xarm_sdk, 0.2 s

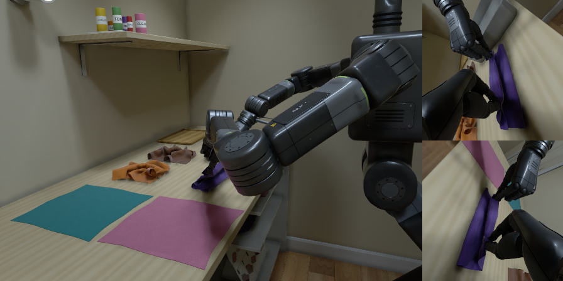R 475 -84 857, 37 -2 -93, 21 98 7, 0, tips 15 40 125, 16 53 126, 6 45 63, -10 43 56, -22 41 51. L 479 62 858, 37 1 -93, -19 98 -6, 0, tips 15 -39 125, 17 -52 126, 6 -45 63, -10 -43 56, -22 -42 51. Base. Camera 77 939 1191, 40 -89 -24, -91 -41 -2
right.set_servo_cartesian([474.5, -83.6, 856.7, 175.9, 21.3, 166.4])
right.set_gripper_position(0)
right.move_thumb(15.0, 39.8, 124.9)
right.move_index(16.4, 52.9, 126.0)
right.move_middle(6.0, 45.3, 62.5)
right.move_ring(-9.8, 42.6, 55.7)
right.move_little(-21.7, 41.4, 50.7)
left.set_servo_cartesian([479.5, 61.7, 857.6, -176.2, 21.5, -167.6])
left.set_gripper_position(0)
left.move_thumb(14.8, -39.2, 125.2)
left.move_index(16.7, -52.5, 125.9)
left.move_middle(6.2, -44.6, 62.8)
left.move_ring(-10.1, -42.6, 55.6)
left.move_little(-21.9, -41.8, 50.8)
base.move(0.0, 0.0, 0.0)

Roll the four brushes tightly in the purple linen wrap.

right.set_servo_cartesian([459.7, -83.9, 852.9, 175.5, 22.8, 166.2])
right.set_gripper_position(4)
right.move_thumb(19.0, 70.5, 110.1)
right.move_index(22.6, 22.2, 109.8)
right.move_middle(6.0, 44.9, 62.8)
right.move_ring(-10.0, 42.9, 55.4)
right.move_little(-21.3, 41.2, 50.9)
left.set_servo_cartesian([464.6, 62.5, 853.8, -175.9, 22.9, -167.5])
left.set_gripper_position(1)
left.move_thumb(18.5, -70.6, 110.4)
left.move_index(22.4, -21.5, 109.8)
left.move_middle(6.2, -44.6, 63.2)
left.move_ring(-10.6, -42.1, 56.0)
left.move_little(-21.5, -41.7, 51.1)
base.move(-0.1, -0.2, 0.0)
